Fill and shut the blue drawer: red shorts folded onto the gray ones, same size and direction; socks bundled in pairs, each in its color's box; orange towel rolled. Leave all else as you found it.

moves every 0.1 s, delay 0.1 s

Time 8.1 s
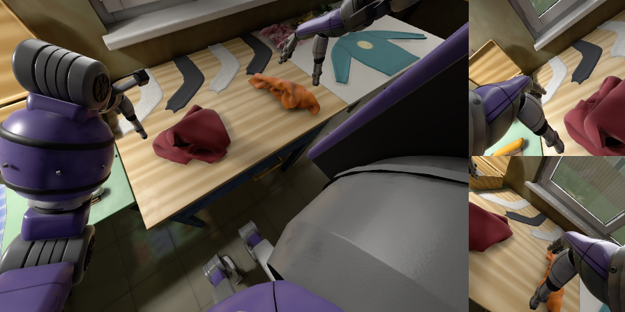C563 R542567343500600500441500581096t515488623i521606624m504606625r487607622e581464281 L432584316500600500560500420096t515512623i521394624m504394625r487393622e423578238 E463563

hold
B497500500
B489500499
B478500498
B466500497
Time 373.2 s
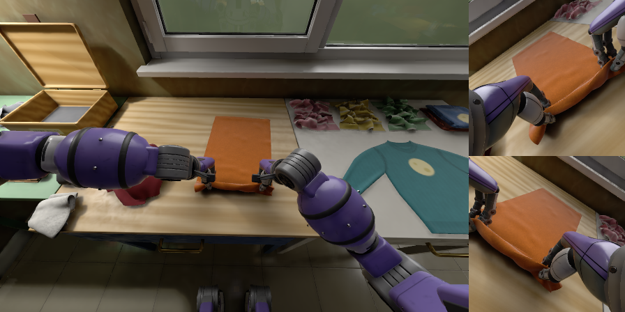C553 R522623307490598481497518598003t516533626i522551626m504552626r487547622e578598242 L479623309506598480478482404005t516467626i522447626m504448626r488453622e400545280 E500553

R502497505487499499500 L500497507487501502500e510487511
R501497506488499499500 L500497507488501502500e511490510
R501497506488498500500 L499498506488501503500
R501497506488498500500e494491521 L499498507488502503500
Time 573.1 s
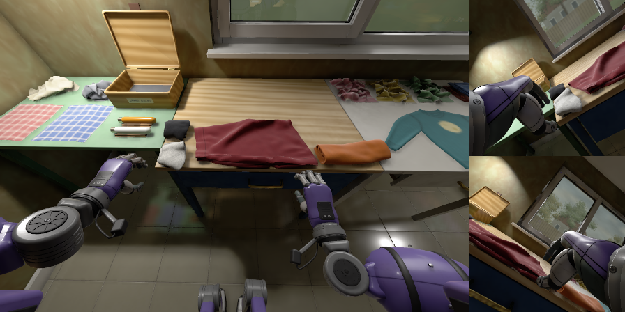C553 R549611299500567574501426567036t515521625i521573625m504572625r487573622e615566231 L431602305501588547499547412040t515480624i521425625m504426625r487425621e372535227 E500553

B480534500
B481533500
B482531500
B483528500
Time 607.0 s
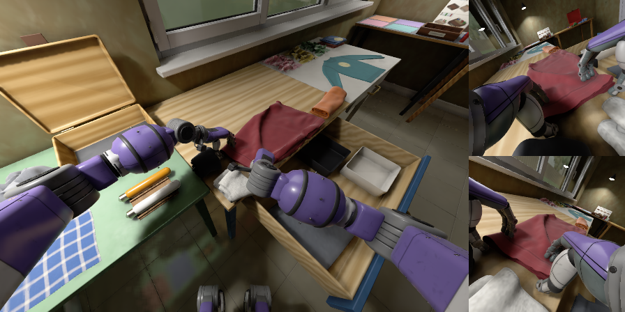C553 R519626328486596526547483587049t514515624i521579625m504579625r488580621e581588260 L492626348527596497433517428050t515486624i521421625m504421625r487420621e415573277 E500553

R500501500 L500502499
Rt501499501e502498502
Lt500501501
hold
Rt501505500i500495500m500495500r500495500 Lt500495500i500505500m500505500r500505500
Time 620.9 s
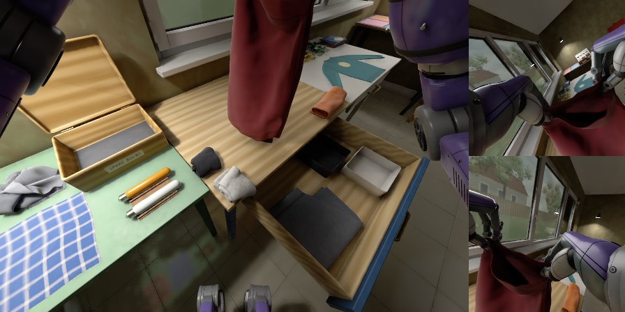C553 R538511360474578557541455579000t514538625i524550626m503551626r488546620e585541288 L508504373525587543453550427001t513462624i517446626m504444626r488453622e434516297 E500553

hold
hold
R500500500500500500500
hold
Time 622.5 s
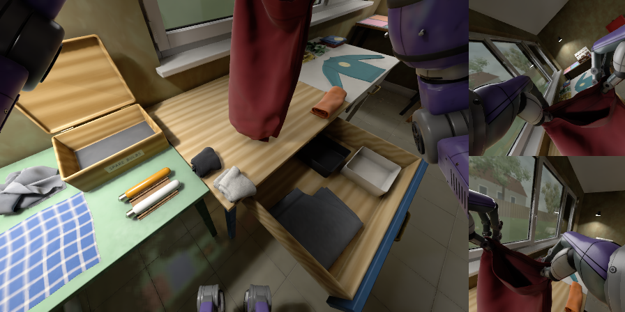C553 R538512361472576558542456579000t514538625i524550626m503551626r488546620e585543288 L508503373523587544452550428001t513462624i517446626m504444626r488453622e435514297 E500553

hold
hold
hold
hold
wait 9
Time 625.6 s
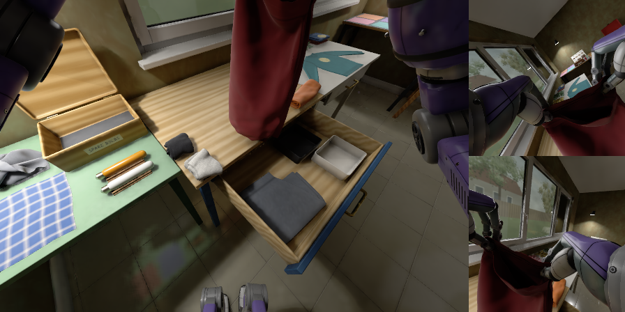C553 R538511360472576558542456579000t514538625i524550626m503551626r488546620e584543288 L508503373523587544452550428001t513462624i517446626m504444626r488453622e435514297 E500553

B488482500
B491487500
hold
B499497500
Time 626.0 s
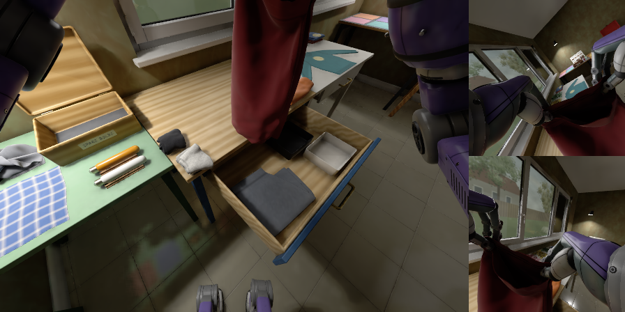C553 R538512360472576558542456579000t514538625i524550626m503551626r488546620e584543288 L508503373523587544452550428001t513462624i517446626m504444626r488453622e435514297 E500553

B500495500
B500490500
B500485500
L502499499 B500480500
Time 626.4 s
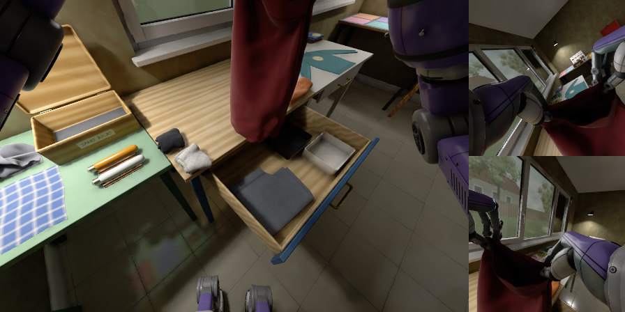C553 R538512360472577558542456579000t514538625i524550626m503551626r488546620e585543288 L508503373523587544452550428001t513462624i517446626m504444626r488453622e436514297 E500553

B500476500
B500473500
B500469500
B500467500
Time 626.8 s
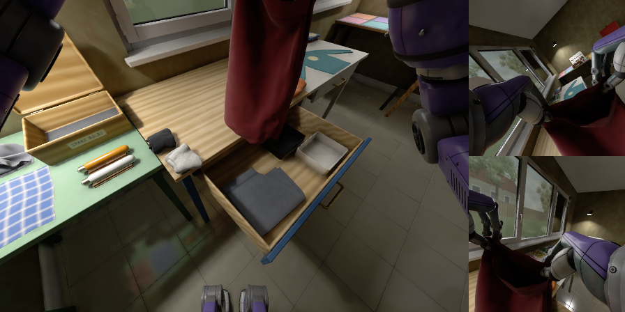C553 R538512360472577558542456579000t514538625i524550626m503551626r488546620e585543288 L508503373523587544452550428001t513462624i517446626m504444626r488453622e435514297 E500553

B500465500
B500464500
B500463500
B500463500
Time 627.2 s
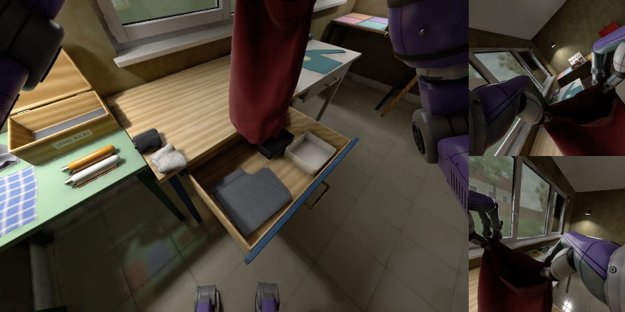C553 R538512360472576558542456579000t514538625i524550626m503551626r488546620e585543288 L508503373523587544452550428001t513462624i517446626m504444626r488453622e435514297 E500553

B500464500
B500466500
B500468500
B500469500
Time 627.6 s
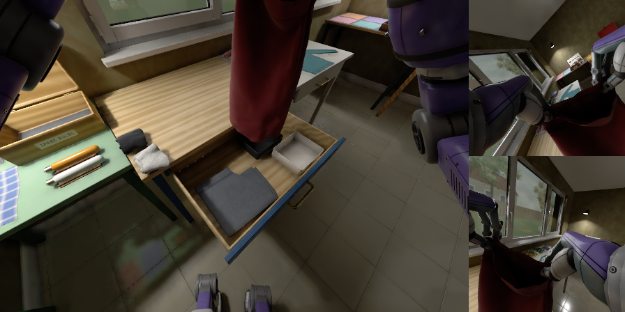C553 R538512360472576558542456579000t514538625i524550626m503551626r488546620e584543288 L508503373523587544452550428001t513462624i517446626m504444626r488453622e434514297 E500553

B500472500
B500476500
B500481500
B500485500
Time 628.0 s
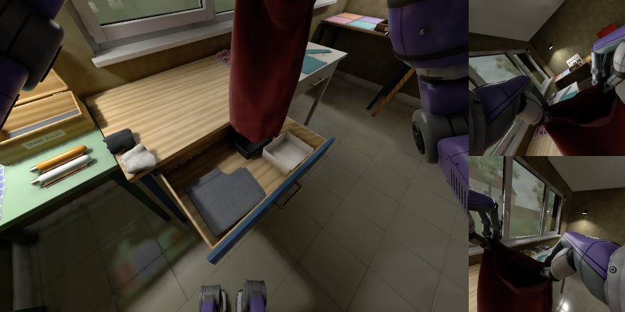C553 R538512360472576558542456579000t514538625i524550626m503551626r488546620e584543288 L508503373523587544452550428001t513462624i517446626m504444626r488453622e434514297 E500553

B500489500
hold
B500498501
B499496505
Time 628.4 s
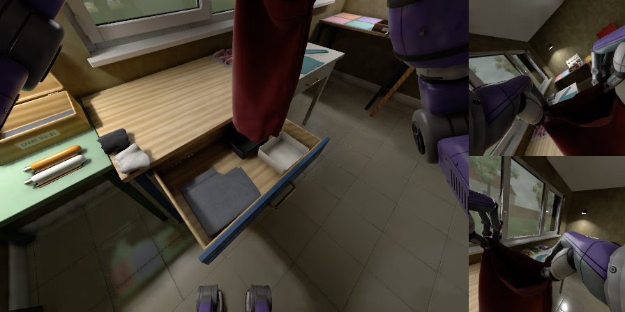C553 R538512360472576558542456579000t514538625i524550626m503551626r488546620e584543288 L508503373523587544452550428001t513462624i517446626m504444626r488453622e434514297 E500553

B499492511
B499487518
B498482524
B498478529
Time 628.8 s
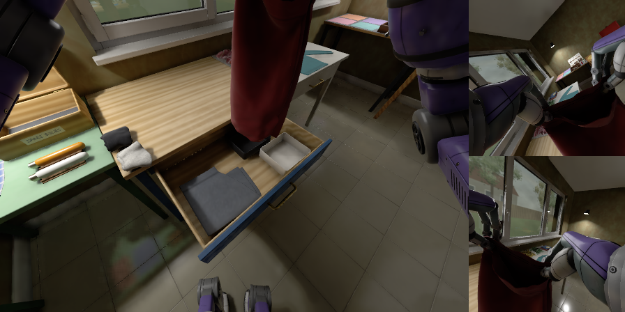C553 R538512360472576558542456579000t514538625i524550626m503551626r488546620e585543288 L508503373523587544452550428001t513462624i517446626m504444626r488453622e435514297 E500553

B497476533
B497472538
B497469543
B497466547
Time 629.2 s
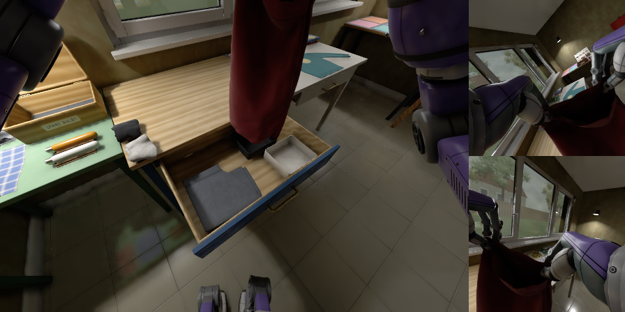C553 R538512360472577558542456579000t514538625i524550626m503551626r488546620e585543288 L508503373523587544452550428001t513462624i517446626m504444626r488453622e435514297 E500553

B497465549
B497463551
B497463551
B497462553
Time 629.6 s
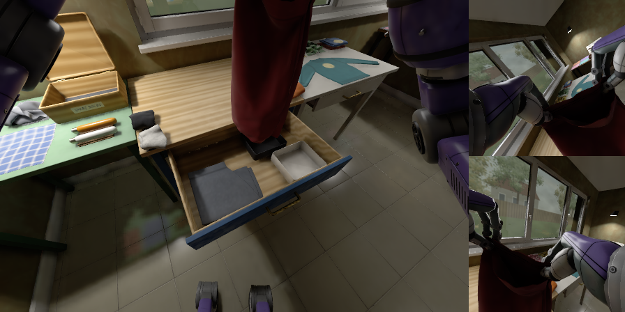C553 R538512361472577558542456579000t514538625i524550626m503551626r488546620e585543288 L508503373523587544452550428001t513462624i517446626m504444626r488453622e435514297 E500553

B497463551
B497464550
B497465549
B497467547
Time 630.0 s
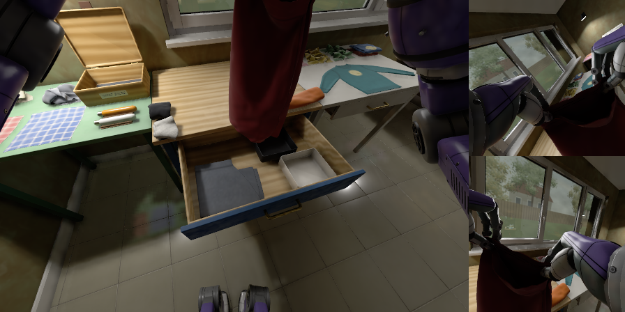C553 R538512360472577558542456579000t514538625i524550626m503551626r488546620e585543288 L508503373523587544452550428001t513462624i517447626m504444626r488453622e435514297 E500553

B497469543
B497472538
B498475534
B498480528
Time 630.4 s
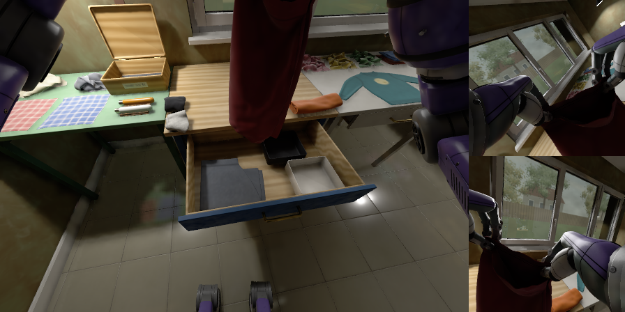C553 R538512360472577558542456579000t514538625i524550626m503551626r488546620e585543288 L508503373523587544452550428001t513461624i517447626m504444626r488453622e435514297 E500553

B498483524
B499488517
B499492512
B499496505
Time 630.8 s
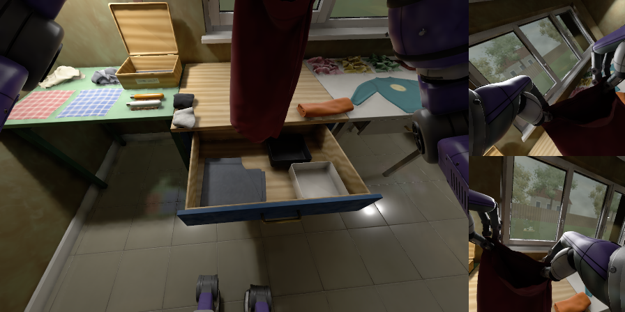C553 R538512360472576558542456579000t514538625i524550626m503551626r488546620e585543288 L508503373523587544452550428001t513461624i517447626m504445626r488453622e435514297 E500553

hold
hold
hold
hold
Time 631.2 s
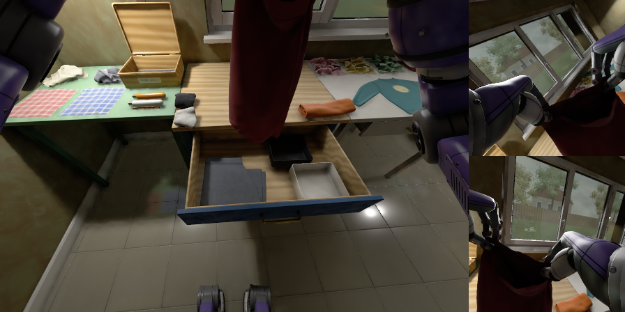C553 R538512360472576558542456579000t514538625i524550626m503551626r488546620e585543288 L508503373523587544452550428001t513461624i517447626m504445626r488453622e435514297 E500553

hold
L500500500
hold
R500500500
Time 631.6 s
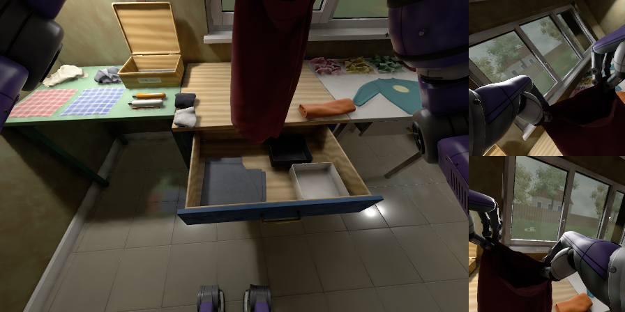C553 R538512360472576558542456579000t514538625i524550626m503551626r488546620e585543288 L508503373523587544452550428001t513461624i517447626m504445626r488453622e435514297 E500553

hold
hold
hold
hold
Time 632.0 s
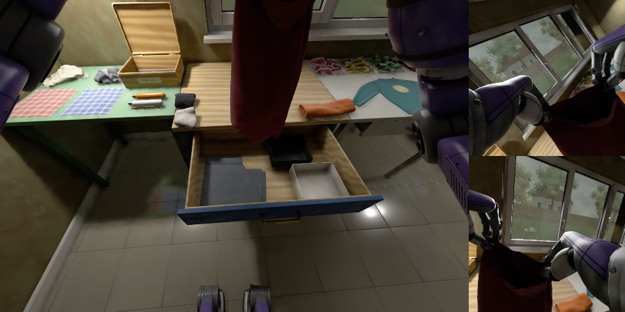C553 R538512361472577558542456579000t514538625i524550626m503551626r488546620e585543288 L508503373523587544452550428001t513461624i517447626m504445626r488453622e435514297 E500553

hold
hold
hold
hold
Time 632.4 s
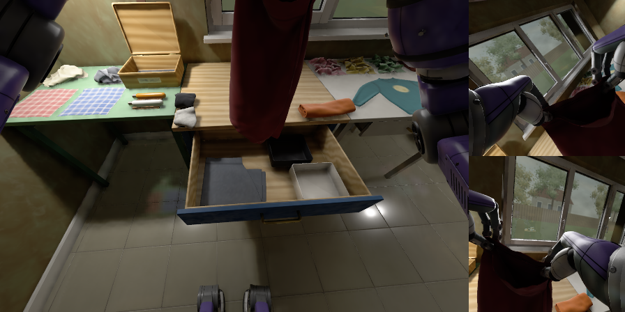C553 R538512361472577558542456579000t514538625i524550626m503551626r488546620e585543288 L508503373523587544452550428001t513461624i517447626m504445626r488453622e435514297 E500553

hold
hold
hold
hold
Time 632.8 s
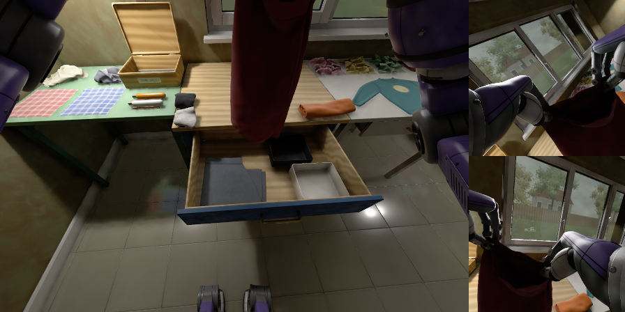C553 R538512361472577558542456579000t514538625i524550626m503551626r488546620e585543288 L508503373523587544452550428001t513461624i517447626m504445626r488453622e435514297 E500553

hold
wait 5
R500502500e497505501 L500502500e502505502
R500510501e490518505 L500509501e506519505
R500519501499500500500e485531508 L500519501499500500500e509533508
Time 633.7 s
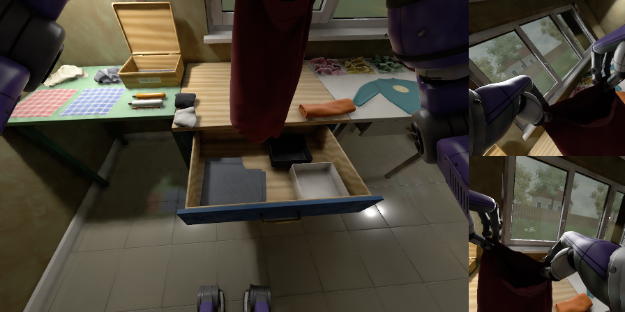C553 R538512361472576558542456579000t514538625i524550626m503551626r488546620e584543288 L508503373523587545452550428001t513461624i517447626m504445626r488453622e435515297 E500553

R500525501e483537509 L499526501e510539509
R500526500e483538508 L500526500e509540508
R500523499e485535507 L500523499e508536506
R500521499e486531506 L500520499e508532506
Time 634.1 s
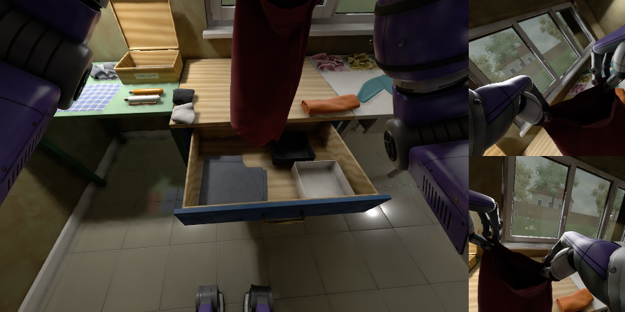C553 R538514359472577557542457579000t514538625i524550626m503551626r488546620e578550289 L508505371523587543452549427001t512461624i517447626m504445626r488453622e439523298 E500553

R500518499e486528506 L500517499e508529505
R500515499e486525506 L500515499e509526504
R500510498e485520507 L500510499501500500500e510522504
R500503498501500500500e487511506 L500502498e508512502
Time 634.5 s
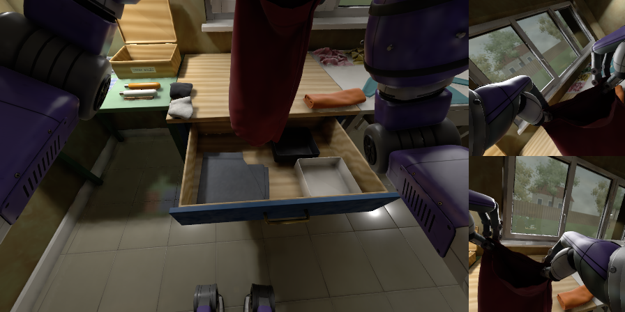C553 R538513356472577557542457579000t514538625i524550626m503551626r488546620e571553289 L508504369523587544452549427001t512461624i517447626m504445626r488453622e443527298 E500553

R500499499e493504502 Le504503501
hold
hold
hold
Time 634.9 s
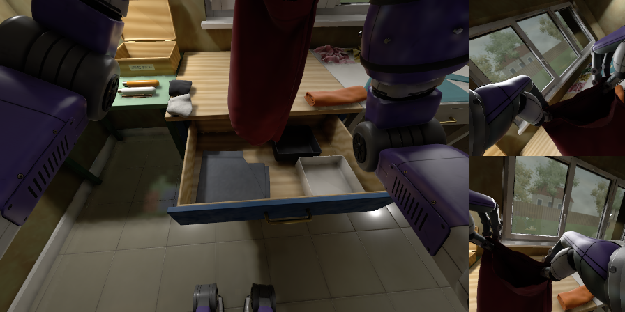C553 R538511355472576558542456579000t514538625i524550626m503551626r488546620e568554290 L508502368523586545452550428001t512461624i517447626m504445626r488453622e445527298 E500553

hold
R498503498499498500500 L496503497499498501500
R494506497498496500500 L492506493498496501500
R491508496497493500500 L489508490497495501500e488502499
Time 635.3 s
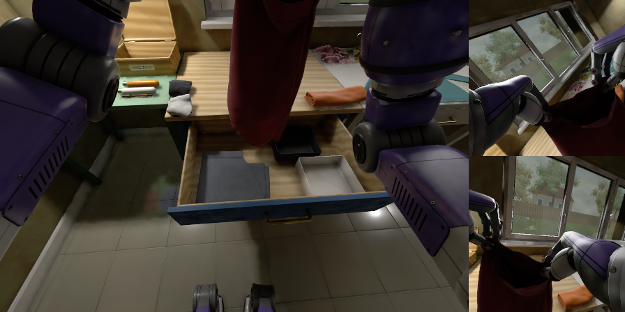C553 R537512355471577557542456580000t514538625i524550626m503551626r488546620e568554290 L507503367522587544452549427001t512461624i517447626m504445626r488453622e444528298 E500553

R490510495496492499500 L488509489496494501500e483498498
R489511495496492500500 L487510488496493502500
R489511495496492500500 L487511487496494502500
R489511495496491500500 L487511487496494502500
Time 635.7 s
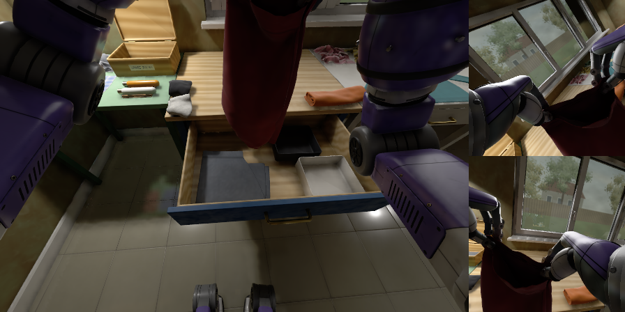C553 R533516353465580550533460586000t514538625i524550626m503551626r488546620e567556290 L502507363517589542459545421001t512461624i517447626m504445626r488453622e438528297 E500553

R489511495496491500500 L487510488496493502500
R489511495496491500500 L487511488495493502500
R489511495496491500500 L487511487495493502500
R489511495496492500500 L487510488496493502500
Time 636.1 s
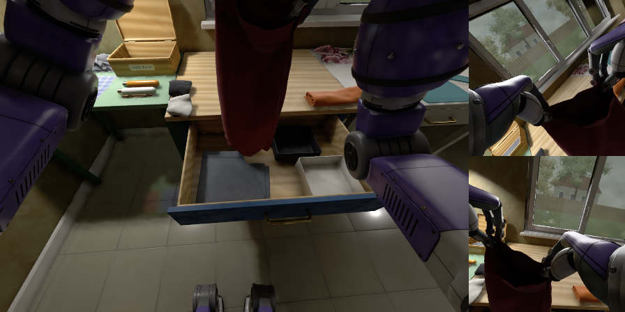C553 R527521350459582540521466592000t514538625i524550626m503551626r488546620e565559289 L496512357510592537466539414001t512461624i517447626m504445626r488453622e435531297 E500553

R489511495496492500500 L487510488496494501500
R489511495496492500500 L487510488495494501500
R488511495497491500500 L486511488495493502500
R489511496497491500500 L487510488496493502500
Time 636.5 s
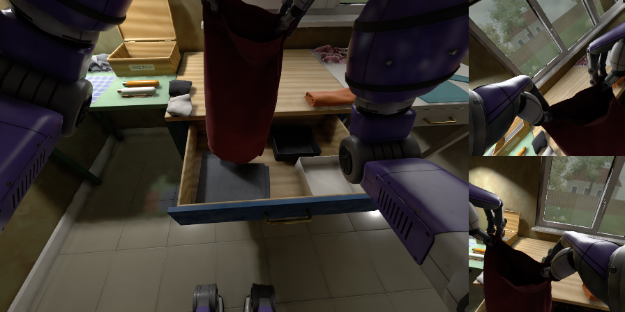C553 R522526348455584530509471595000t514538625i524550626m503551626r488546620e564561288 L490517352505594532474533409001t512461624i517447626m504445626r488453622e431533296 E500553

R490511496496492500500e503503498 L487510488496494502500e488497497
R492508496497494500500e508500498 L489508490497495502500e487493496
R494505497498495500500e508499499 L492505493497496501500e491494497
R498503499e505499499 L496502496498498501500e496496499
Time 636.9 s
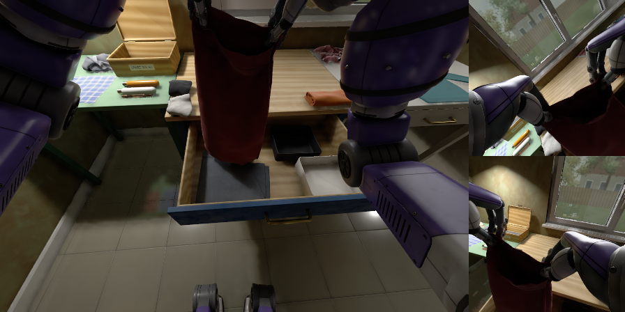C553 R517531346452585520498476597000t515538625i524550626m503551626r488546620e565562288 L485522347500596528482527405001t512461624i517447626m504445626r488453622e427533294 E500553

hold
hold
L499499500500500500500
hold
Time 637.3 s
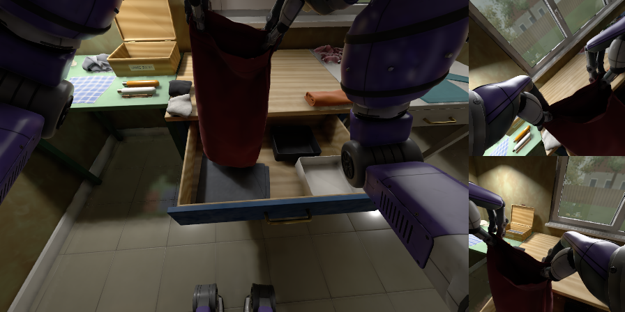C553 R516531345451585518495477597000t515538625i524550626m503551626r488546620e566562287 L484523345499597526483525405001t513461624i517447626m504445626r488453622e426532294 E500553

hold
hold
hold
hold
